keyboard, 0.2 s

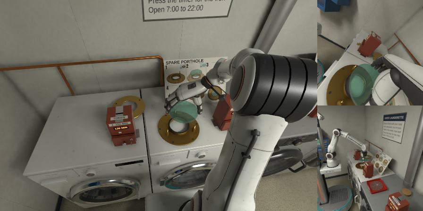R 136 600 539, -2 100 4, -100 -3 5, 136, tips 21 -18 173, 30 154 173, 6 155 175, -17 150 172, -39 146 146. Base. Head -6 46. Camera 1587, 0 72 70, 100 0 0

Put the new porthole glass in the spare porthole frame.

> a14 f24 s10 k1 q6
